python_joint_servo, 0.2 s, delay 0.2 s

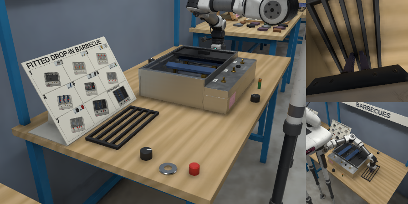R joints 13 92 115 83 85 65 -100, 590 -443 12, 0 0 -100, 9 -100 0, 16. Torso joints 671. Base. Camera 84 1170 543, 45 -79 -42, -87 -49 -2
arm.servo_j([0.234, 1.597, 2.016, 1.451, 1.487, 1.134, -1.753])
arm.gripper.move(0.016)
torso.move(0.671)
base.move(0.000, 0.000, 0.000)

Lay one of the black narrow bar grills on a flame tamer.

arm.servo_j([0.225, 1.621, 2.002, 1.470, 1.473, 1.151, -1.756])
arm.gripper.move(0.000)
